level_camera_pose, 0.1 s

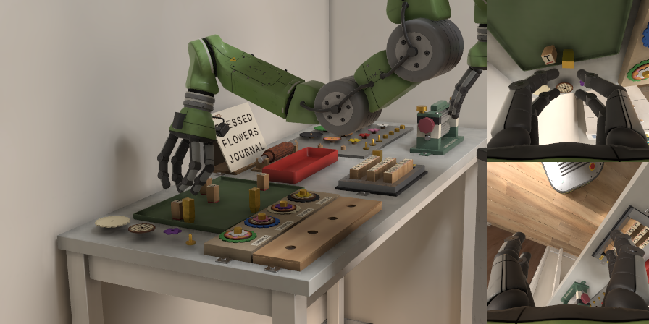R 515 321 1711, 0 100 0, -100 0 5, 126, tips 18 -74 147, 18 74 147, -18 74 147, -18 -74 147. L -131 412 1515, -24 94 -23, 70 0 -71, 26, tips 18 21 147, 18 -21 147, -18 -21 147, -18 21 146. Base. Camera 497, -1 24 97, 100 3 0
R629580678500600500400500505126t500500500i500500500m500500500r500500500 L467603629476594477570500429026t500500500i500500500m500500500r500500500 B500500500

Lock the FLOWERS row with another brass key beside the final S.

L467604629i500500499
